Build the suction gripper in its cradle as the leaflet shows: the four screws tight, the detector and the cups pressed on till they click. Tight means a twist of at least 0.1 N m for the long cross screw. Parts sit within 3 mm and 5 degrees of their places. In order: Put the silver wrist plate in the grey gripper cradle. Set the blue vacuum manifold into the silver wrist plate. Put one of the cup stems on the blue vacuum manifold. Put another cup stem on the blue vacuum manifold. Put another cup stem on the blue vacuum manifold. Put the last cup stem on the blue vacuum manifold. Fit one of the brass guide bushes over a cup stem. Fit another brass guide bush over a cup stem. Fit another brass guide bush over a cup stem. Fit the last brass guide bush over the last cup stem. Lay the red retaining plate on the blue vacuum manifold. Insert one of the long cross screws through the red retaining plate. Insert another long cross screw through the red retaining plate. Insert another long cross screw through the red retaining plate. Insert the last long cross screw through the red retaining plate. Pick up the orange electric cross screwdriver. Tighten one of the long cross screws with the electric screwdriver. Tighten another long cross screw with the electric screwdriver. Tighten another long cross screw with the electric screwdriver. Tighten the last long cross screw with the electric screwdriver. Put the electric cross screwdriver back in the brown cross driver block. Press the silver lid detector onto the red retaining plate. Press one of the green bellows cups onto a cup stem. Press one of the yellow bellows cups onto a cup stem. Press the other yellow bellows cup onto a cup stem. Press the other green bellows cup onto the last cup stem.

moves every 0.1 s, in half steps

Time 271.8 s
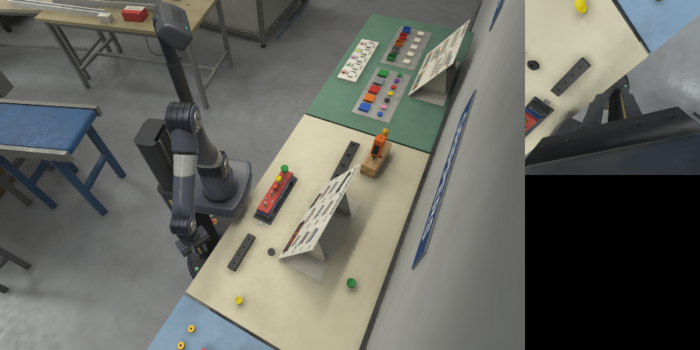C553 R413795382501600500418500443035e422679442

hold
R502498500
R506490495500498500500
R515484486500496500518
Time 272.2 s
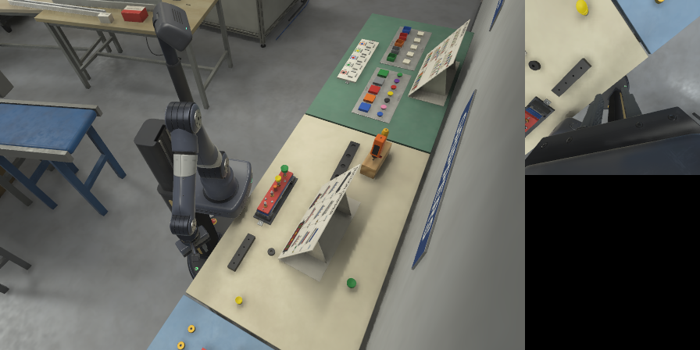C553 R413794381501600500419500442035e422679442

R532488464500490500500
R552500444500484500500
R563516432500482500500
R567528430500480500500
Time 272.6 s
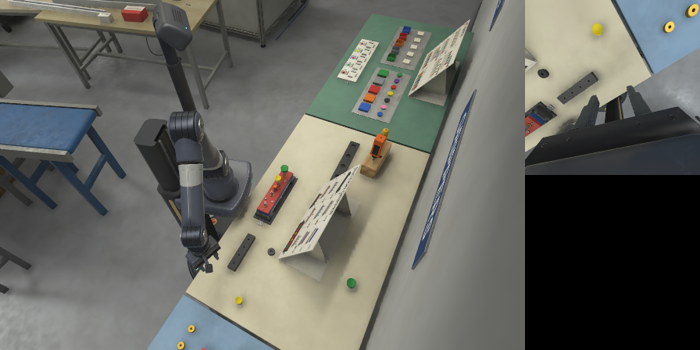C553 R425795368500600500426500433053e424681434

R565536432500478500500
R563544432498478500500
R559554435498480498500
R556558441500480498500
